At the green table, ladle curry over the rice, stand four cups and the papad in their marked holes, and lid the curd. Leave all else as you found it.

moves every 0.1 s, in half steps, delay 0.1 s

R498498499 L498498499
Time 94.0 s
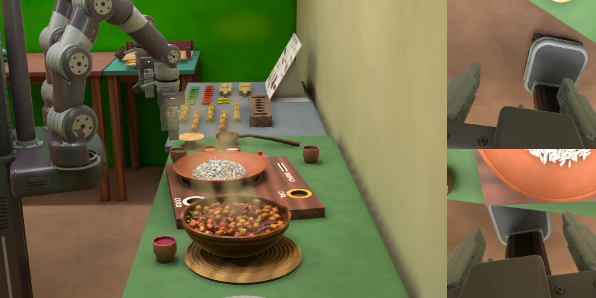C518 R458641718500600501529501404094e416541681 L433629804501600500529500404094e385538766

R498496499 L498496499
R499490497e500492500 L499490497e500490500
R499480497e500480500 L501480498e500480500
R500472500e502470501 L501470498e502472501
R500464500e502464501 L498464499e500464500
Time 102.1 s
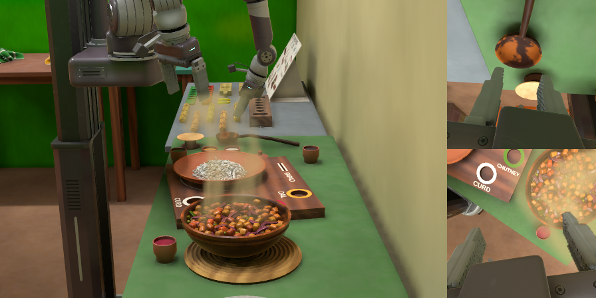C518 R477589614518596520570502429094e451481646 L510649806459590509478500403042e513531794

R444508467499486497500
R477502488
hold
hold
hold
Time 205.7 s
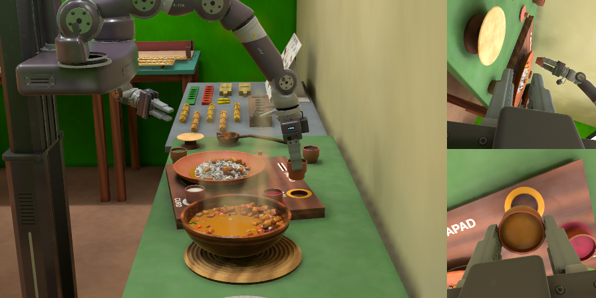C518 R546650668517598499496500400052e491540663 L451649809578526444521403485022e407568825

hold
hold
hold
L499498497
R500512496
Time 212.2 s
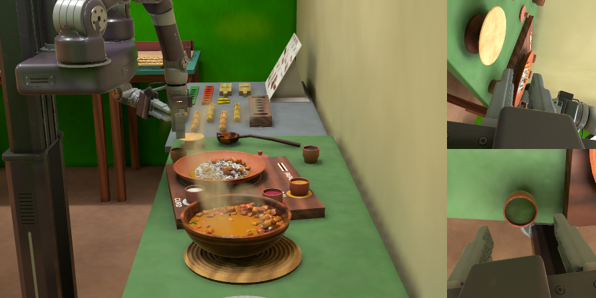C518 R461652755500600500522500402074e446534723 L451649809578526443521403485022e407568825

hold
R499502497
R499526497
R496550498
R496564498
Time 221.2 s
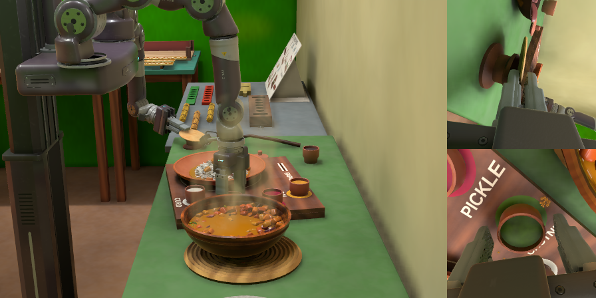C518 R502664645500600499447499416074e488538646 L466663805579525444521403485008e419582821

hold
hold
hold
L498498499500500500503
L498498499500500500503
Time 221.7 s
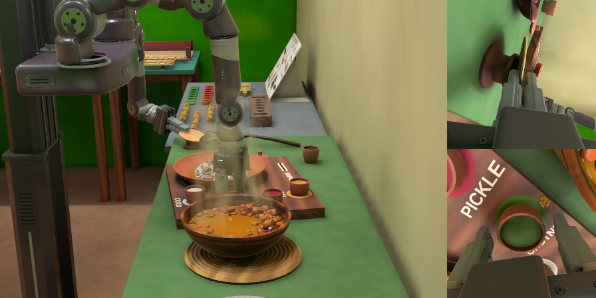C518 R502664645500600499447499415074e488538646 L466663805579525444521403485009e419582821

L499498497500500500495
hold
hold
hold
hold
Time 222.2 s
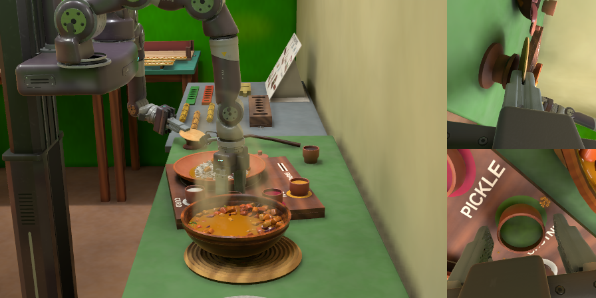C518 R502664645500600499447499416074e488538646 L466663805579525444521403485003e419582821

L496498498
hold
hold
L499498497
hold
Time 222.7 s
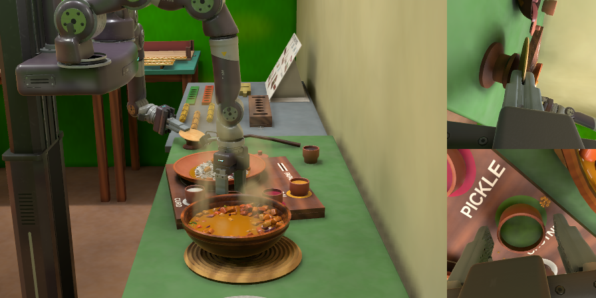C518 R502664645500600499447499415074e488538646 L465663805579525444521403485003e419582821

hold
hold
hold
hold
hold
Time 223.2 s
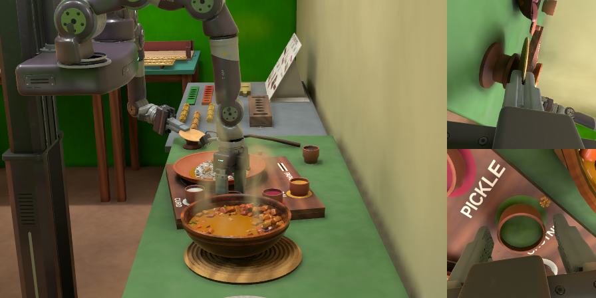C518 R502664645500600499447499415074e488538646 L466663805579525444521403485003e419582821

hold
hold
hold
hold
hold
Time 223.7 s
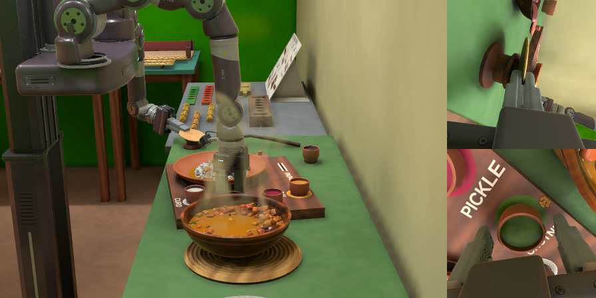C518 R502664645500600499447499415074e488538646 L466663805579525444521403485003e419582821

hold
hold
hold
hold
hold
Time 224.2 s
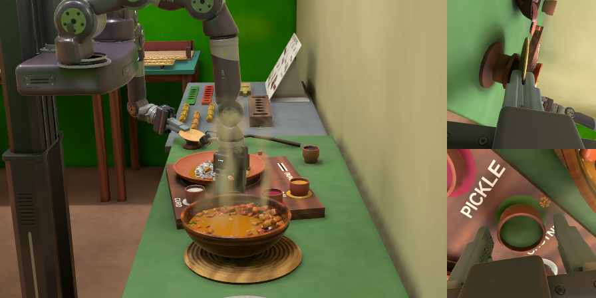C518 R502664645500600499447499416074e488538646 L466663805579525444521403485003e419582821

hold
hold
hold
hold
hold
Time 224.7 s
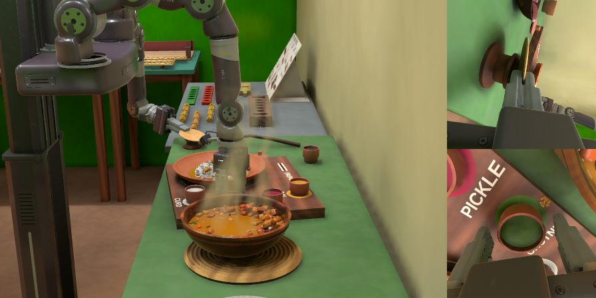C518 R502664645500600499447499416074e488538646 L466663805579525444521403485003e419582821

hold
hold
hold
hold
hold
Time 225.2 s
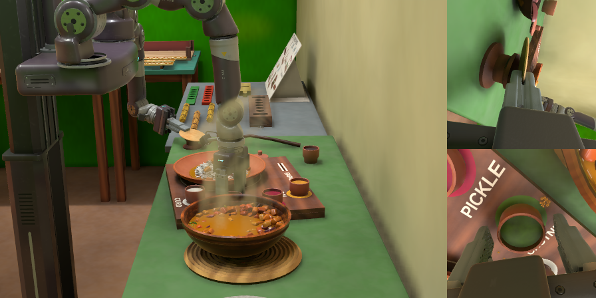C518 R502664645500600499447499415074e488538646 L466663805579525444521403485003e419582821

hold
hold
hold
hold
hold
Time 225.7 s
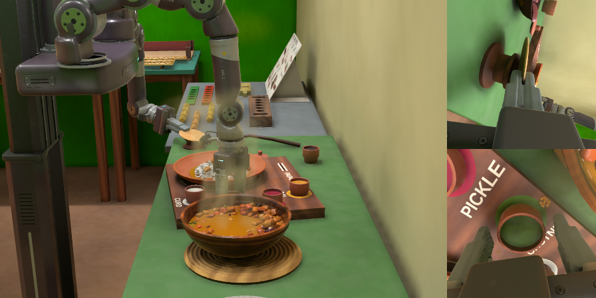C518 R502664645500600499447499416074e488538646 L466663805579525444521403485003e419582821

hold
hold
hold
hold
hold
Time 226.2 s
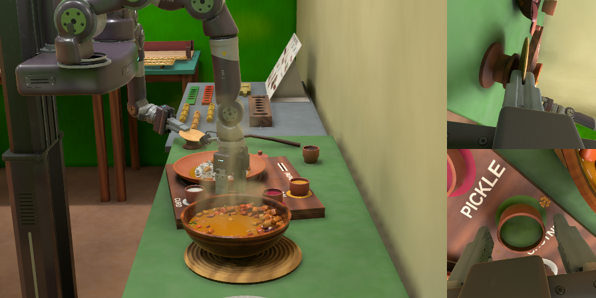C518 R502664645500600499447499416074e488538646 L466663805579525444521403485003e419582821

hold
R499492497 L499492497
R497458497 L499464497
R493422495501496498500 L497436497
R483414482501488498500 L497420497
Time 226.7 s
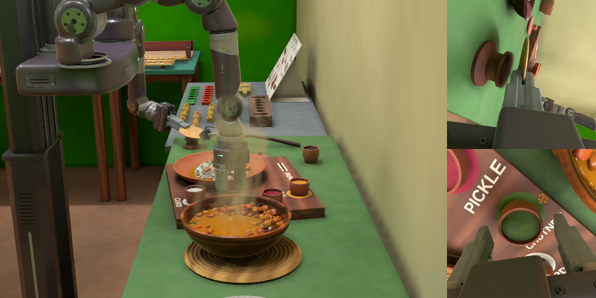C518 R502658645500600499447500415074e487534646 L466659805579526444521403485003e419579822

R470428468501478498500 L500420494502500501500
R461442458502472496500 L515428480502496505500
R457450452502466496500e451450461 L528440464504494512500e513452505
R456454450502464496500 L541456446507490520500
R452458448502464494500 L552464430510486528500
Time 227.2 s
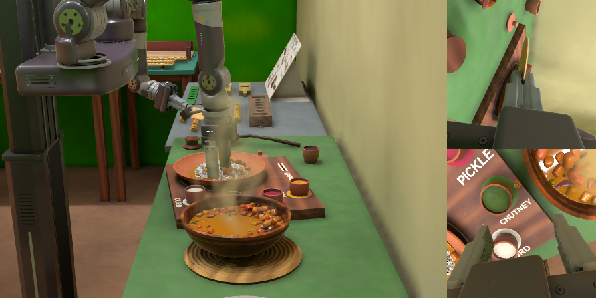C518 R494641635504600500468501405074e478516639 L470641800579532448527405484003e422556827

R452462448500464494500 L559468423511484532500
R449466449500462496520 L561474419510482534500e615424460
R451470450500462496500 L562476417512482535500
R453474451502464496500 L564478418512482533500
R451476450502464496500 L564480418512482533500
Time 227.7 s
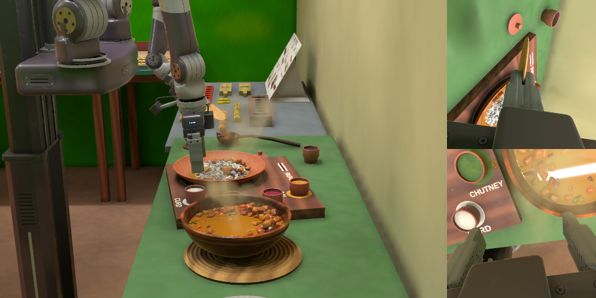C518 R482632622509600503501503400094e458509631 L487634780572560465557420482003e448535818

R452474448500464496500 L563482420512482533500
R452474448500464496500 L562484422511482532500
R451474450500464496500 L564488422511482532500
R451474450500464496500 L563492424511482532500
R452472453499464497500 L561496423509482532500
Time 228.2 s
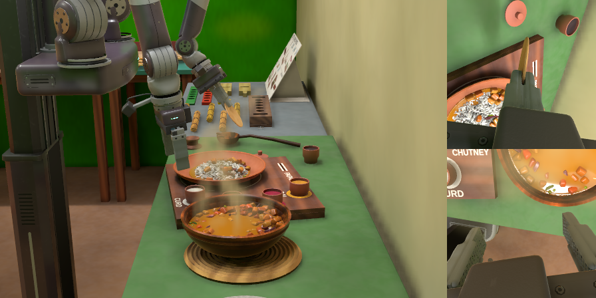C518 R470625609512599507534503406094e442505626 L504631759554582482582444487003e480517777

R450472452499464497500 L562500422506482533500
R453474455500466496500 L561502425506482533500
R463480463499472497500 L547502442505486526500
R474486474500480500500 L531502461503490519500
R478486480500486500500 L524502473503494514500
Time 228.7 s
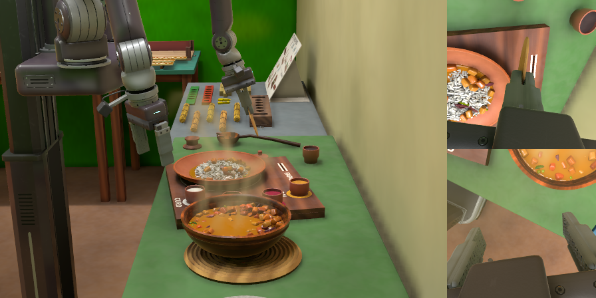C518 R459619597513599510560501420094e432503623 L520632741532595494595468498003e485509746

R478488485501486498500 L525500476504494512500
R481488484499486497500 L527502470504492512500
R487492490 L534506453503490520500
L546508441502486527500
L552512437502486527500
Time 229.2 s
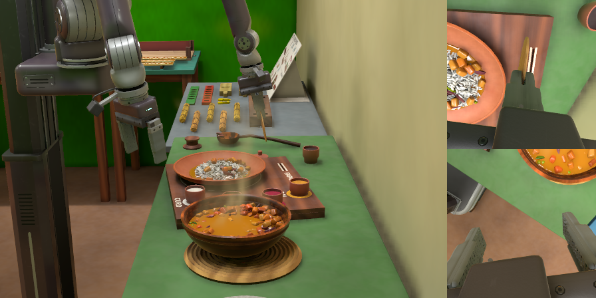C518 R455617594513598512568500426094e429502621 L528633731516599498599484505003e487513738

L550520445505486526500
L532534463504490517500
R497498501 L513548484501496507500
L501540498499498502500
L497518501500500500500
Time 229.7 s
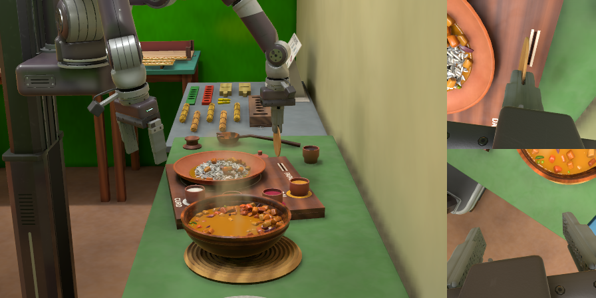C518 R456617593513599511568500426094e429502621 L537642720500600502599500514003e492531730

L498502504
hold
hold
hold
R498498504
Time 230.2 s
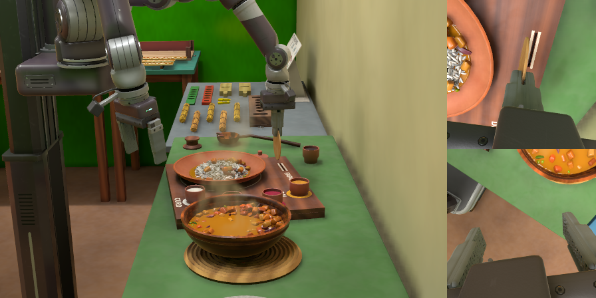C518 R455617593513598511568500426094e429502621 L538643720500600502599500514003e492534730

R498498506 L498498506
hold
hold
hold
hold
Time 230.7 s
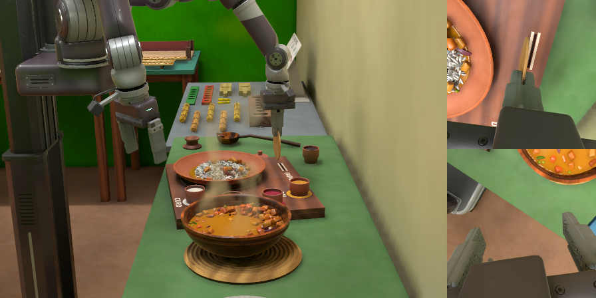C518 R455617594513599511568500426094e429502622 L537643720500600502599500514003e492534730

L507502505
L517508507
L520510508
L519510508
L511512505
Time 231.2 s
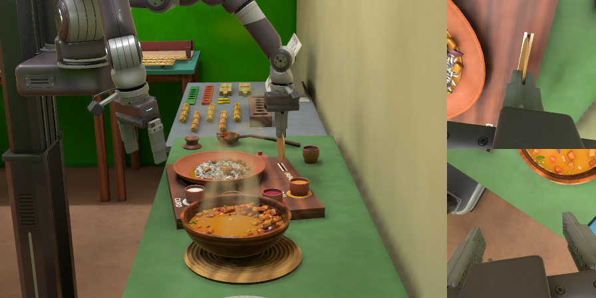C518 R455617594513598511568500426094e429502622 L541645721500600502599500514003e493537731

L503512503
L499510502
L497508501
L497510501500498500500
L499510502
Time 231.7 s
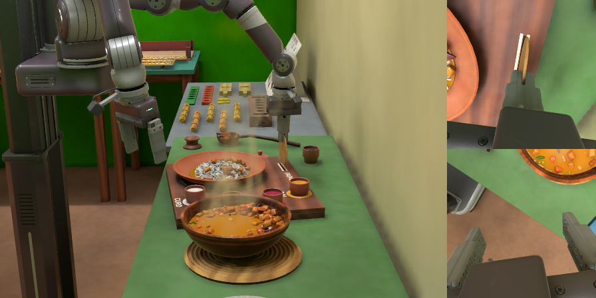C518 R455617594513598511568500426094e429502622 L542648722500600502599500514003e494542731

L499508502
L497506501
L497504501
hold
hold
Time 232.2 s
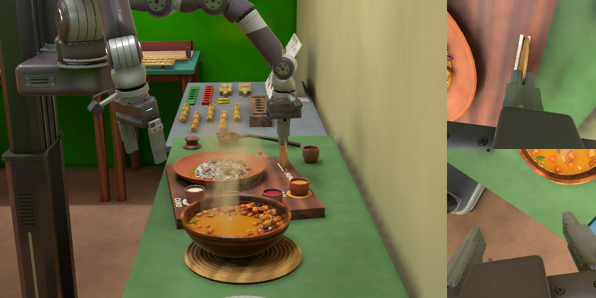C518 R455617594513598511568500426094e429502622 L542650722500600502599500515003e494544731

hold
hold
L497504501
L497508501
hold
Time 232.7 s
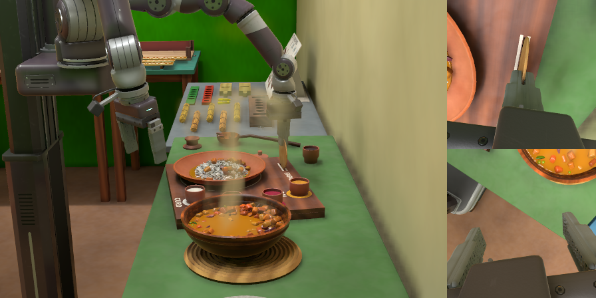C518 R455617594513598511568500426094e429502622 L542651722500600502599500515003e494544731

L499500502498500499528
hold
hold
hold
hold
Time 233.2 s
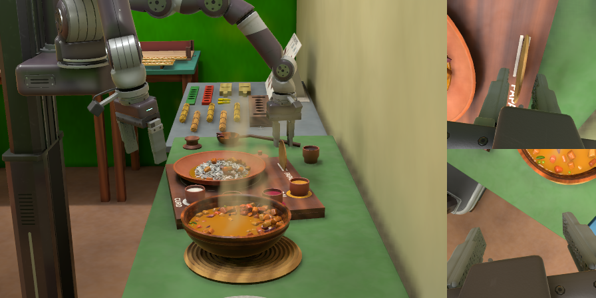C518 R455617594513598511568500426094e429502622 L542652722500600502599500515031e494545731

hold
hold
hold
hold
hold
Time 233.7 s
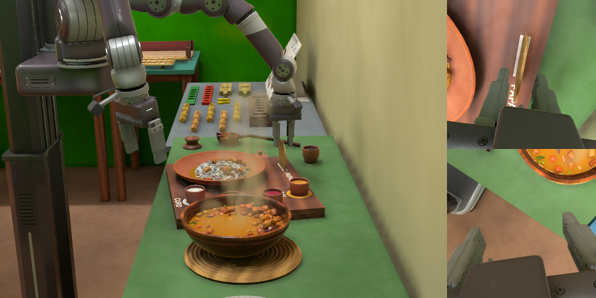C518 R455617594513598511568500426094e429502622 L542652722500600502599500515031e494545731

hold
L499464502
L498432506500502500504
L492432519500514500500
L484452534500528500500
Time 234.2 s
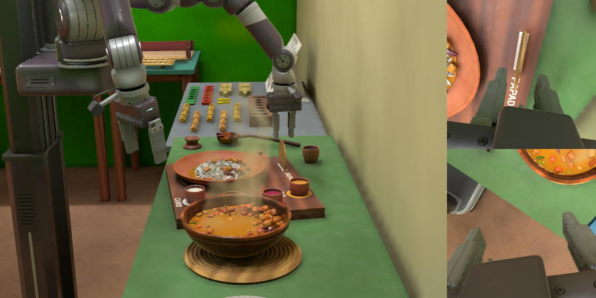C518 R456617594513599512568500426094e429502622 L542643722500600502599499513035e494539731

L479474558499534502500
L472490579499534502500
L469498587497534501500
L469500587497536501500
L471508583500534500500
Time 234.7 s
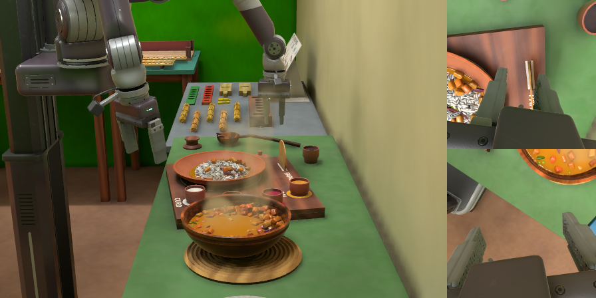C518 R456617594513598512568500426094e429502622 L536639740501600500598500482035e493527741

L470522579500532500500
L473540571499530502500
R499498502 L477556562499528502500
L480568559500528500500
L480570555500526500500
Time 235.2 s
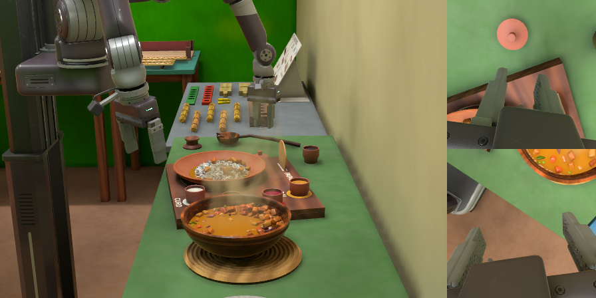C518 R456617594513598511568500426094e429502622 L529649759500600499589500455035e493530755

R497498501 L486546535501516498500
hold
hold
hold
hold
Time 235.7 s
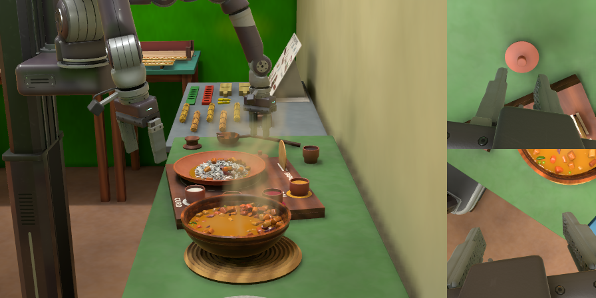C518 R455617594513599511568500426094e429502622 L527657765500600500585500447035e494538760

hold
L500500500
hold
hold
hold
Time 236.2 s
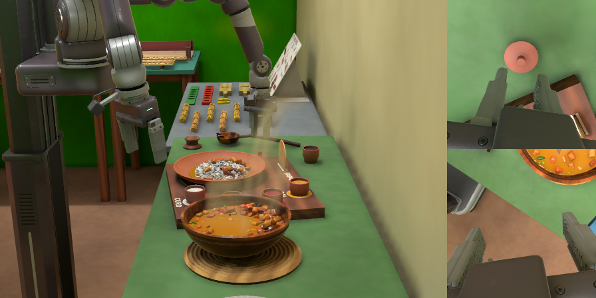C518 R456617594513599511568500426094e429502622 L528657764500600500585500447035e494538760

hold
hold
hold
hold
L498498499
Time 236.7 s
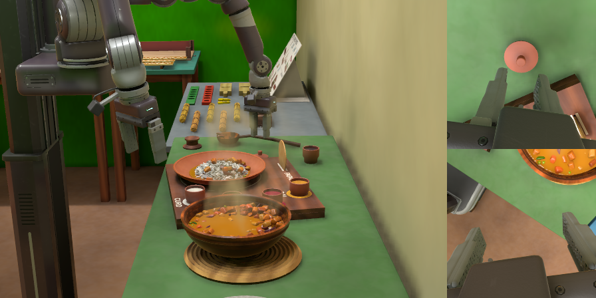C518 R456617594513599511568500426094e429502622 L528657764500600500585500447035e494538760

hold
hold
hold
hold
hold
